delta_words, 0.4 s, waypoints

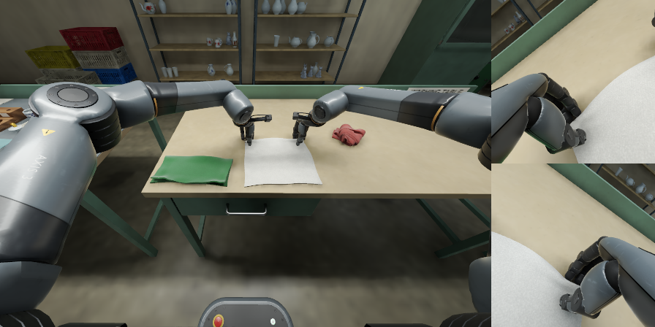R 221 420 568, -9 100 -2, 5 2 100, 24, tips 16 24 124, 25 62 125, 6 66 124, -14 60 121. L 18 420 564, 8 100 -1, -6 0 -100, 20, tips 17 -26 124, 25 -63 125, 6 -62 125, -14 -60 121. Base. Head 0 45. Camera 1238, 0 71 71, 100 0 0

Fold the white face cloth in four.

R right 1 down 3 near 5 tipaway 0 close 15t501509500i499491500m500494500r501490499 L down 3 near 5 tipaway 0 close 15t500494500i499508500m500510499r501510499 B500500500
